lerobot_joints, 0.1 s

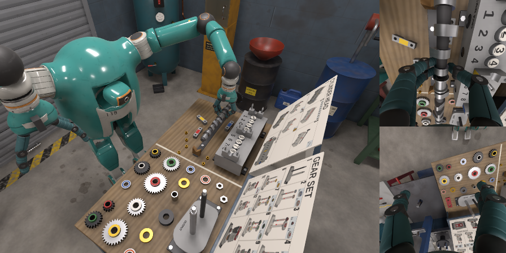R joints 126 85 -84 96 -62 107 131, 419 -318 1205, 0 0 -100, 0 100 0, 126, tips 0 -75 146, 12 74 147, -12 74 147. L joints 107 79 -104 96 -73 71 44, 487 349 952, -1 0 -100, 98 20 -1, 15, tips 0 16 145, 12 -14 146, -12 -18 146. Torso joints 470. Base. Camera 901 -341 1629, -49 53 -70, 73 69 1
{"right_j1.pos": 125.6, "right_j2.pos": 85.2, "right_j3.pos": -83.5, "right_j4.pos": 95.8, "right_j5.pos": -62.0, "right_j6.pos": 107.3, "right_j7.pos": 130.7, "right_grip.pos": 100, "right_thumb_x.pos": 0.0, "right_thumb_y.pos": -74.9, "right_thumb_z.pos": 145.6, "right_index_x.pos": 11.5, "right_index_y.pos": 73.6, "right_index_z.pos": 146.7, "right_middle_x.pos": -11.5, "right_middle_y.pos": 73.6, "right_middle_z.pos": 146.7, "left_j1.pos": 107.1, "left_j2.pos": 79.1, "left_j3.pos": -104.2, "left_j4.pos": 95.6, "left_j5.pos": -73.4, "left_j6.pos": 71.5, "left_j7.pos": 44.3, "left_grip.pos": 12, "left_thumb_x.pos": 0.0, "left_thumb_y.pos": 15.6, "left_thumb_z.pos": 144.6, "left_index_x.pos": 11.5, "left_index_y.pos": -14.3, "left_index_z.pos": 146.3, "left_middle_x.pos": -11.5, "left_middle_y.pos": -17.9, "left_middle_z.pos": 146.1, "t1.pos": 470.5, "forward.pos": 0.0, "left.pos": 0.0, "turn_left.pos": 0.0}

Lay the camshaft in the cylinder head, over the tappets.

{"right_j1.pos": 125.2, "right_j2.pos": 85.3, "right_j3.pos": -83.7, "right_j4.pos": 95.9, "right_j5.pos": -62.0, "right_j6.pos": 107.1, "right_j7.pos": 130.5, "right_grip.pos": 100, "right_thumb_x.pos": 0.0, "right_thumb_y.pos": -74.9, "right_thumb_z.pos": 145.6, "right_index_x.pos": 11.5, "right_index_y.pos": 73.6, "right_index_z.pos": 146.8, "right_middle_x.pos": -11.5, "right_middle_y.pos": 73.6, "right_middle_z.pos": 146.8, "left_j1.pos": 107.6, "left_j2.pos": 75.1, "left_j3.pos": -102.7, "left_j4.pos": 86.2, "left_j5.pos": -70.7, "left_j6.pos": 75.3, "left_j7.pos": 39.3, "left_grip.pos": 0, "left_thumb_x.pos": 0.0, "left_thumb_y.pos": -6.2, "left_thumb_z.pos": 133.4, "left_index_x.pos": 11.5, "left_index_y.pos": 3.2, "left_index_z.pos": 138.3, "left_middle_x.pos": -11.5, "left_middle_y.pos": -0.5, "left_middle_z.pos": 139.1, "t1.pos": 471.5, "forward.pos": -0.1, "left.pos": 0.2, "turn_left.pos": 0.0}
